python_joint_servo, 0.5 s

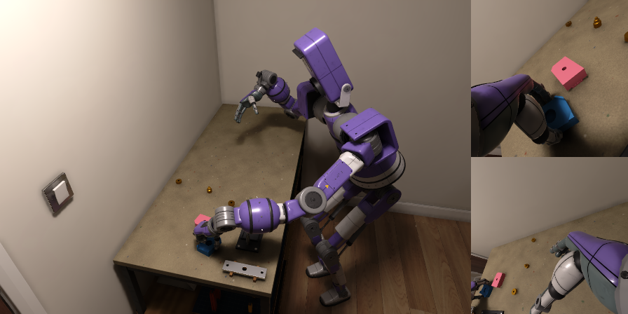R joints 23 55 49 137 -93 92 -86, 393 -296 267, 30 81 -51, 73 -54 -42, 96, tips 15 -12 123, 21 106 124, 4 106 125, -13 107 122. L joints 93 27 -46 45 78 -65 -46, 687 214 21, 0 0 -100, -67 75 0, 50, tips 15 -14 124, 23 -80 125, 6 -80 125, -10 -40 63. Torso joints 376. Base. Camera 744 1070 975, -17 -81 -56, -97 24 -5
right.servo_j([0.405, 0.957, 0.848, 2.385, -1.626, 1.609, -1.498])
right.gripper.move(0.096)
right.move_thumb(0.015, -0.012, 0.123)
right.move_index(0.021, 0.106, 0.124)
right.move_middle(0.004, 0.106, 0.125)
right.move_ring(-0.013, 0.107, 0.122)
left.servo_j([1.623, 0.476, -0.810, 0.782, 1.363, -1.128, -0.810])
left.gripper.move(0.050)
left.move_thumb(0.015, -0.014, 0.124)
left.move_index(0.023, -0.080, 0.125)
left.move_middle(0.006, -0.080, 0.125)
left.move_ring(-0.010, -0.040, 0.063)
torso.move(0.376)
base.move(0.000, 0.000, 0.000)

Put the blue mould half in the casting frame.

right.servo_j([0.405, 0.957, 0.849, 2.386, -1.626, 1.610, -1.498])
left.servo_j([1.639, 0.514, -0.807, 0.876, 1.346, -1.165, -0.731])
left.gripper.move(0.035)
left.move_thumb(0.017, -0.049, 0.115)
left.move_index(0.022, -0.061, 0.122)
left.move_middle(0.006, -0.061, 0.120)
left.move_ring(-0.010, -0.040, 0.059)
